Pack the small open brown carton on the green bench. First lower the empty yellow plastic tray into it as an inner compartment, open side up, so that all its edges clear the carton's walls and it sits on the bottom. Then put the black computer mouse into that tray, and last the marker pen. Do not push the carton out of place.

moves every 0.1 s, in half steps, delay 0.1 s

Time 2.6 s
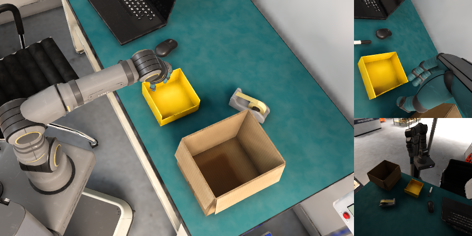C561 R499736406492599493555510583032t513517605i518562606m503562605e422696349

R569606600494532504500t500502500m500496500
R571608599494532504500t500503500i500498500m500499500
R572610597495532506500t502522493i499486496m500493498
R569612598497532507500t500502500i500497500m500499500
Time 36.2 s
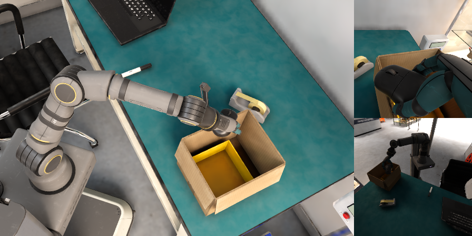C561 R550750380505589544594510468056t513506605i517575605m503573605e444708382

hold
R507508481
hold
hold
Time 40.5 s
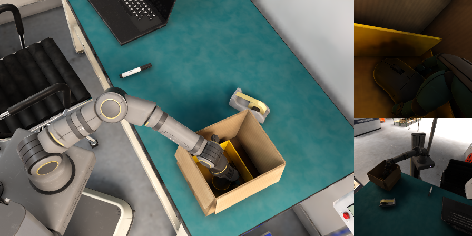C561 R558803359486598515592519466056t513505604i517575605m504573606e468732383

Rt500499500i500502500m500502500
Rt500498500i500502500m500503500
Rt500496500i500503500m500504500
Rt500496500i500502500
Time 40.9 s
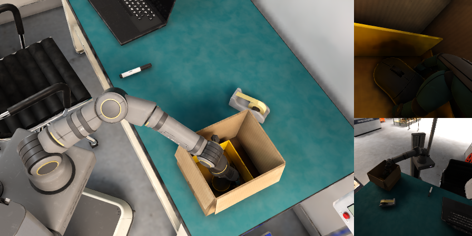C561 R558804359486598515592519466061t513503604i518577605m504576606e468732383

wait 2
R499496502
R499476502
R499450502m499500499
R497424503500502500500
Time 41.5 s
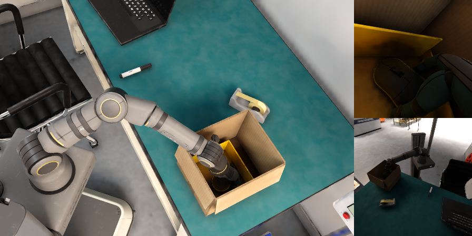C561 R558803359486598515592519466067t513500604i518579605m504579606e468732383

R490408507501502503500
R482396510501504503500
R475388515503506503500e470464508
R469380519503508503500
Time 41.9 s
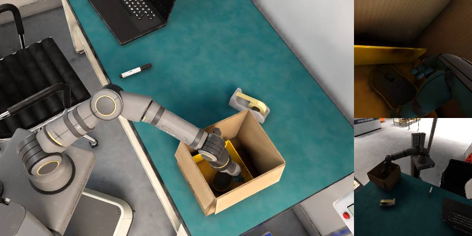C561 R557791359485598515592519465067t513500604i518579605m503579605e465727383

R461374526503510503500
R452372537501512503500
R440374549501514503500
R428386566499518502500
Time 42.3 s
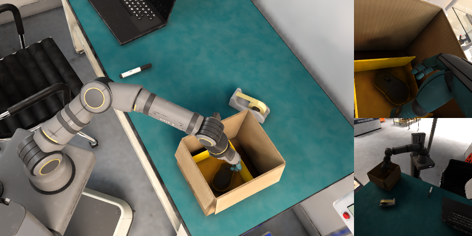C561 R552772363485597518590521461067t513500604i518579605m503579605e459720385

R417400581498520499500e411462545
R407422596496520498500e398472554
R401444606496522498500e391482560
R396466615495522497500e388494563
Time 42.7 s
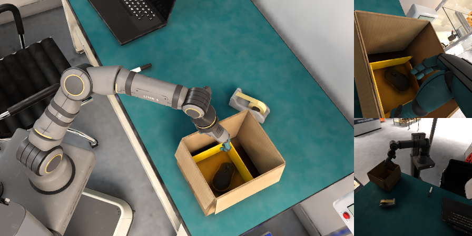C561 R540756374487597518586520453067t513500604i518579605m503579605e446714391

R397484620495522496500e388508563
R398500622494520495500
R398512622494520495500
R398520622494520495500
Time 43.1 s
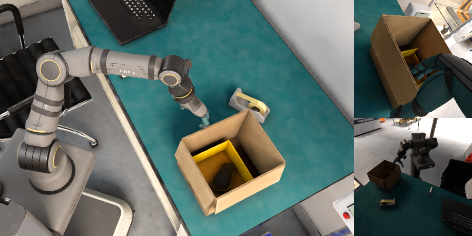C561 R525752391492598517580517443067t513500604i518579605m503579605e429714401

R399528623494520495500
R399534623493520497500
R402540622493520497500
R404544619493520497500e431562534
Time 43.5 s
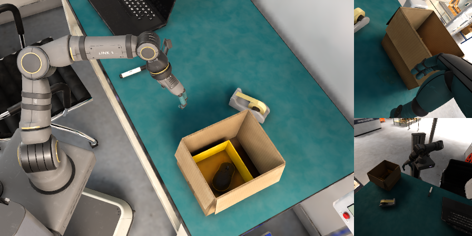C561 R509755410496599515574513434067t513500604i518579605m503579605e414720408

R405548617495520496500e439564532
R406552618495520496500
R407554616495518497500
R408558614495518497500
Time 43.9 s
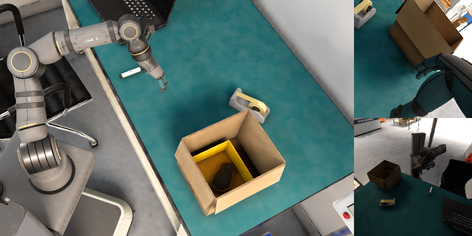C561 R497761426500599512568509427067t513500604i518579605m503579605e403730413

R409562612495518497500
R411566613495520497500
R412570609496520498500
R416572607496520500500e517556521
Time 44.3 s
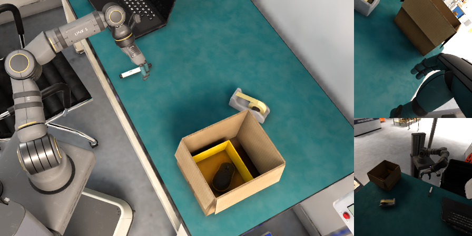C561 R481771446503600508559505419067t513500604i518579605m503579605e399738416

R419572599496518500500
R429564586496516500500
R444552569498512499500
R466534546
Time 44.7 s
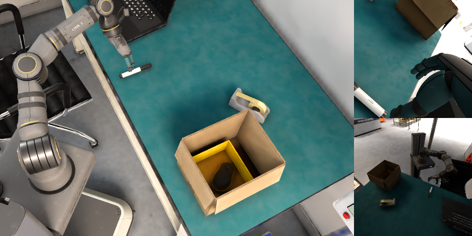C561 R468782461505600505551502414067t513500604i518579605m503579605e402746419

hold
hold
hold
hold
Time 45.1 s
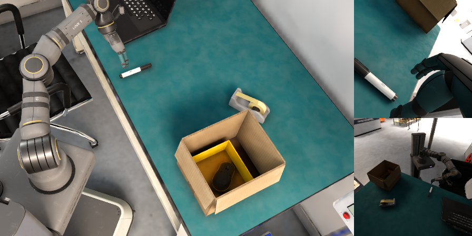C561 R464786467506600504548501412067t513500604i518579605m503579605e405749420

hold
hold
R501498498
R502498496
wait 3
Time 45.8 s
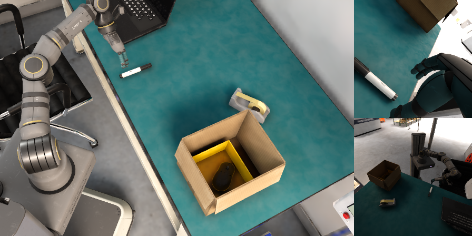C561 R464786467506600505548502412067t513500604i518579605m503579605e405749420

R509520495t500503500i500498500m500497500
R517542492t500508500i500492500m500491500
R525566489499502502500t500512500i500488500m500488500
R529582489t500512500i500489500m500488500
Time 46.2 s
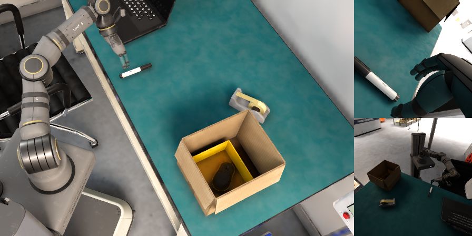C561 R465790466505600505548502412057t513504605i518574605m503573605e404749420

R527586488t500511500i500490500m500493500
R524584491t500503500i500498500m500499500
R516572494t500499500i500498500m500499500
R511558496t500502500i500497500m500497500
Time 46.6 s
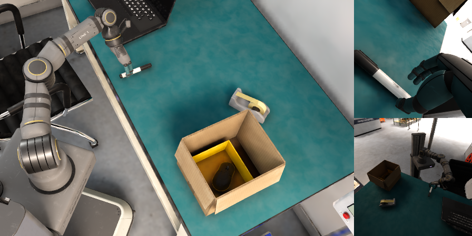C561 R469803465505600504547501412038t513515605i518565605m503565605e405754421

R507536499t500505499i500495499m500498500
R505520498t500502500i500498500m500499500
Rt500503500i500498500m500499500e498512499
Rt500508498i500494499m500497499
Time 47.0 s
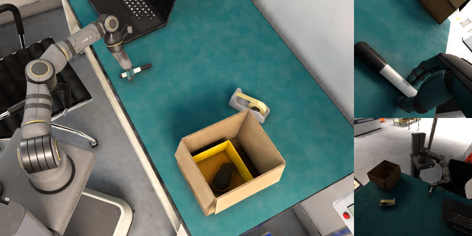C561 R470809465505600504547501412033t513517604i517561605m503563605e406757422

Rt501515497i500490498m500495499
Rt500498501i500502501m500500501
Ri500506501
Rt499491502i500507501
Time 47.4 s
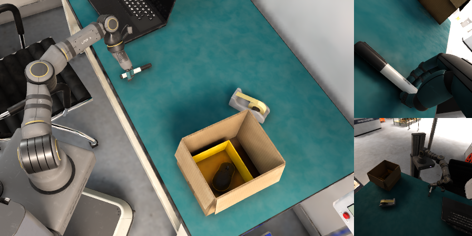C561 R470809464505600504547502412023t513523604i518557605m503559604e406758422

Rt500496500i500503500
Rm501503502
Rt500507500i500495500m500496501
Rt500506500
Rt500506500i500495500m500495500
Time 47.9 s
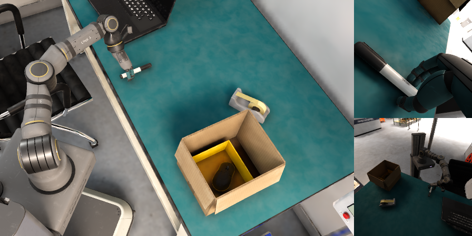C561 R469809464505600504547501412029t513519605i518561605m504559605e406758422

Rt500505500i500494500m500495500
Rt500504500i500495500m500495500
Rt500505500i500494500m500495500
Rt500501500i500494500m501500500
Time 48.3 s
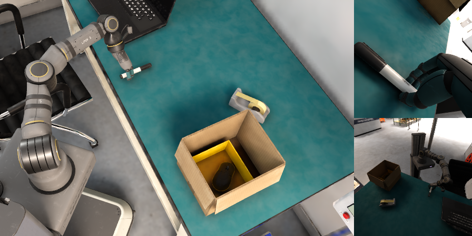C561 R470809464505600504547501412016t513525605i518553606m503553605e406758422

Rt500504499i500498499m500499500
Rt501511497i500495498m500498499
Rt501517494i500491496m500495498
R501488498t502517494i499490496
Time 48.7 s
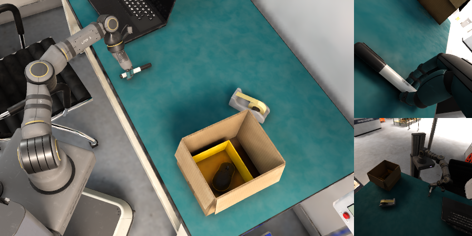C561 R470809464505600504547501412014t513526605i518551606m504552605e406758422

R504464495t502517494i499489496m500494498
R512432483502500501500
R525406465504500502500
R538394445505500503500
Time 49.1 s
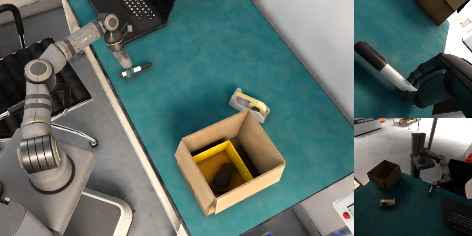C561 R470805464505600504547502412012t513527604i517551605m503552605e405756421

R551396427507500503500
R561404411509502504500e488446488
R567412403509502504500e495448487
R569418397509500504500e503450488
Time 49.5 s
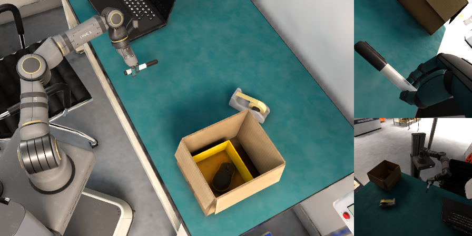C561 R477789455503600508547506412012t513527604i517551605m503552605e403747420

R573422395509500504500e515448487
R574426391508500506500e524448487
R575430389508500506500e533448486
R575434389508500506500e542448484
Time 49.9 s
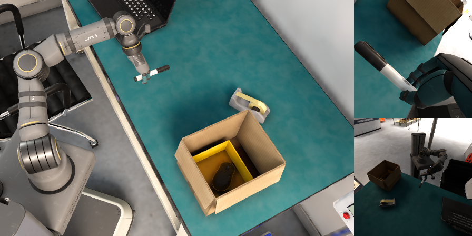C561 R487777439501599514547512412012t513527604i517551605m503552605e404739418

R577436390511500505500e550450483
R578438388511502505500
R579440386511502505500
R579442386511500505500
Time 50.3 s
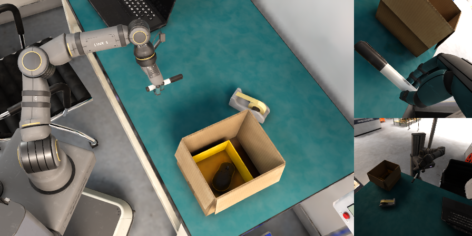C561 R497768425498598518546517413012t513527604i517551605m503552605e411731415

R581446385511500505500
R581450385511500505500
R582454384510500507500
R582460384510500507500
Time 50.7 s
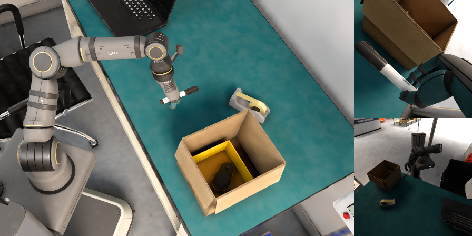C561 R511758405494597525545525414012t513527604i517551605m503552605e423723410

R585466383512500508500e603478444
R585478383512500508500
R585492387512500508500
R575508398510500507500
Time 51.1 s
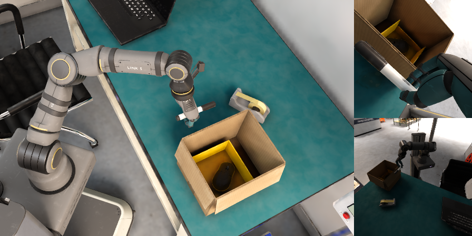C561 R524753388490595530544532416012t513527604i517551605m503552605e439719402

R562520418510500507500
R544522443
R526516468t500516494
R513508486502500501500
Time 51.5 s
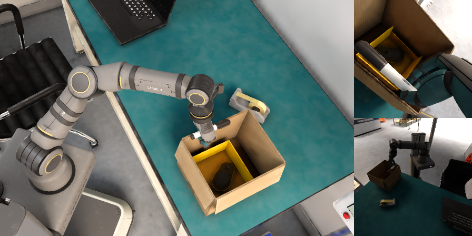C561 R534755374485592535542538418012t513527604i517551605m503552605e452720393

hold
hold
hold
hold
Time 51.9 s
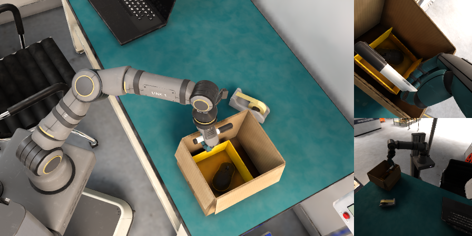C561 R535756372485592536542539418012t512527604i517551605m503552605e454720391

hold
R499500502
R498500504
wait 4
R509520484501502503500
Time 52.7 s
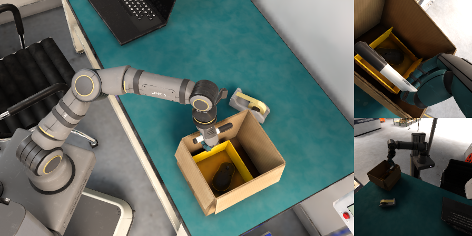C561 R535756373485592536542539418012t512527604i517551605m503552605e454720392

R520544470504502506500
R530574459504504511500
R533594458506504511500
R528610467506504511500e548548487
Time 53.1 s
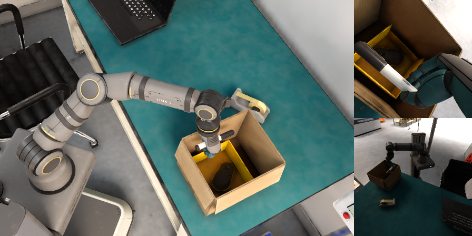C561 R538763368482591538540541418012t512527604i517551605m503552605e457722390

R523618478505502509500
R516622490501500507500
R509622500
R502612505
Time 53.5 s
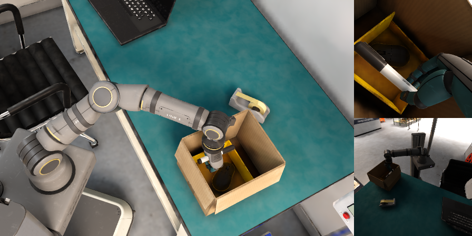C561 R542781365478589540537545419012t512527604i517551605m503552605e464730388

R497600507498498499500
R495586506
R496572505496498498500
R497562503e501528516
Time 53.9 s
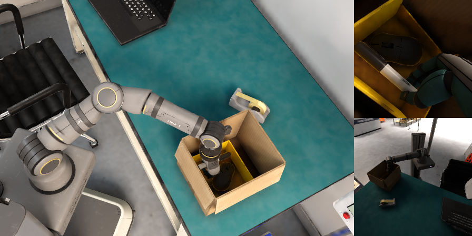C561 R541796366477589539537545419012t512527604i517551605m503552605e465735391

R499550502
R499534502t502516495
hold
hold
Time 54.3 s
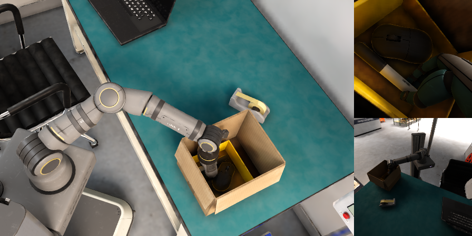C561 R541804366477590538538544418012t512527604i517551605m503552605e466738393

hold
hold
hold
Rt501508498i500494499m500497499
Rt500500499i500499500m500499500
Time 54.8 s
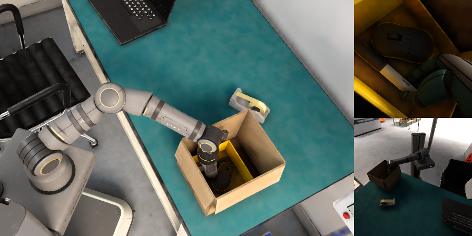C561 R541804366478590538538544418012t513527605i517551605m503552605e466739393

Rt500499500i500501500m500501500
Rt500499500i500502500m500502500
Rt500499500i500503500m500503500
Rt500498500i500503500m500503500
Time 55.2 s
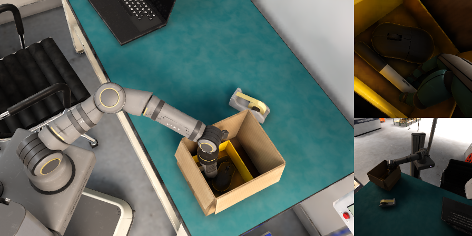C561 R541804366478590538538544418016t513525605i518553606m503553605e466739393

Rt500497500i500503500m500503500
hold
hold
hold
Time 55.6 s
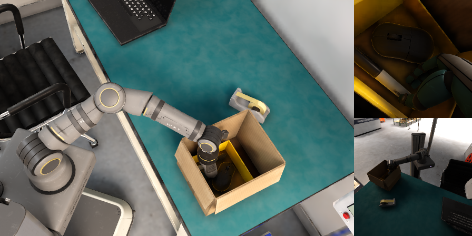C561 R541804366478590538538544418022t512522605i518556606m503557605e466739393

R500486500
R498464499
R497436501
R497416501
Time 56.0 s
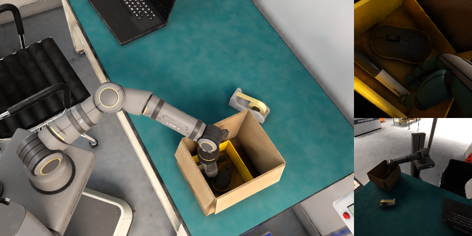C561 R541802366477590538538544418023t512522605i518556606m503557605e465738393

R495400502
R493388501
R487378500498500499500e483460490
R481370502496500498500e477458492
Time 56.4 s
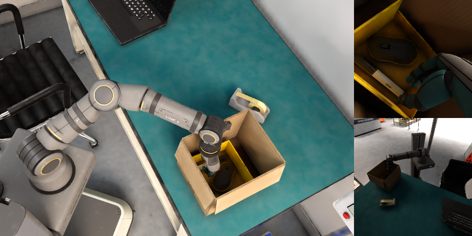C561 R540787366478590538538544418023t512522605i518556606m503557605e463732391

R472364503495500497500e471456496
R463358503495500497500e465450495
R451356502493500497500e460446497
R438356500493500497500e452446500
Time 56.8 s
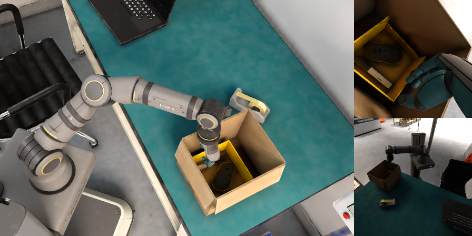C561 R536766366479591535538541417023t512522605i518556606m503557605e459726390

R431360497492500498500
R424366494492500498500
R426382493492500498500
R435402492
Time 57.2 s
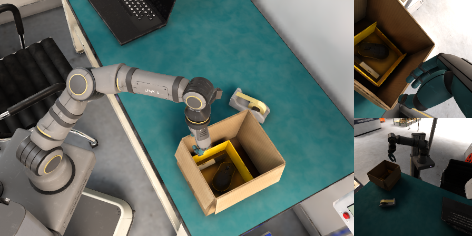C561 R526745366481593531539536416023t512522605i518556606m503557605e451717390

R452430495496500500500
R472458498
hold
hold
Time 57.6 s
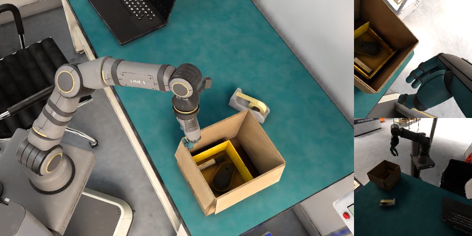C561 R519734365482594529539534415023t512522605i518556606m503557605e445712390

R498498499500500500500
R500500500
hold
hold
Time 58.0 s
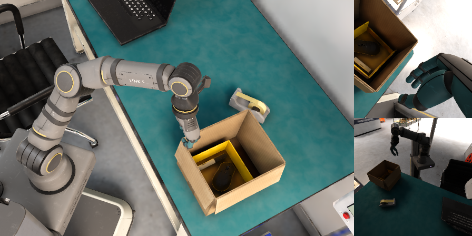C561 R519734364482594529539534415023t512522605i518556606m503557605e445712390

hold
hold
hold
hold
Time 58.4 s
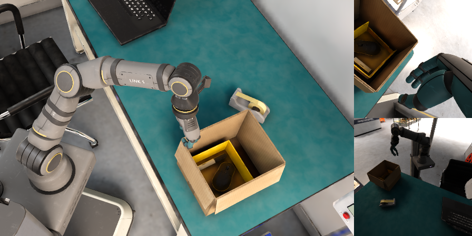C561 R519734365482594529539534415023t512522605i518556606m503557605e445712390

hold
hold
hold
hold
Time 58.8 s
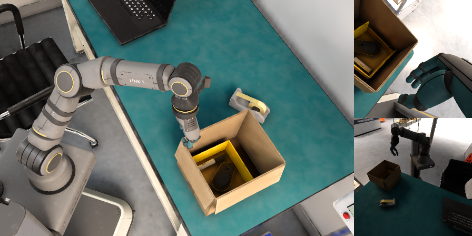C561 R519734365482594529539534415023t512522605i518556606m503557605e445712390

done
